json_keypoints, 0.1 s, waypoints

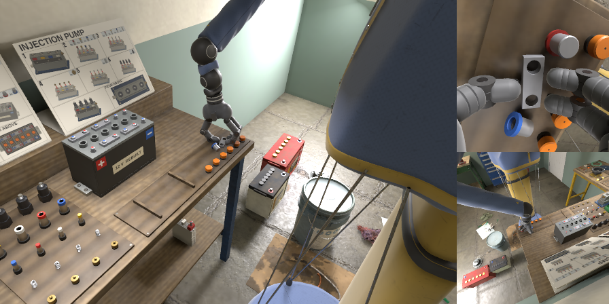R 546 -237 836, -23 -5 -97, -95 -18 24, 25, tips 0 -24 158, 15 23 160, -15 23 160. Base. Camera 167 704 1565, 28 -74 -61, -91 -41 9
{"arm": {"points": [574.5, -231.3, 952.8, 567.7, -232.6, 831.0, 525.0, -240.8, 841.6], "thumb": [0.0, -24.0, 157.9], "index": [15.2, 23.1, 159.9], "middle": [-15.2, 23.4, 159.9]}, "base": [0.0, 0.0, 0.000]}

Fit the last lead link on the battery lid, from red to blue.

{"arm": {"points": [574.0, -231.2, 951.2, 560.2, -233.9, 831.1, 531.5, -239.2, 838.3], "thumb": [0.0, -17.9, 158.6], "index": [15.2, 13.9, 159.9], "middle": [-15.2, 14.3, 159.9]}, "base": [0.1, -0.1, 0.000]}
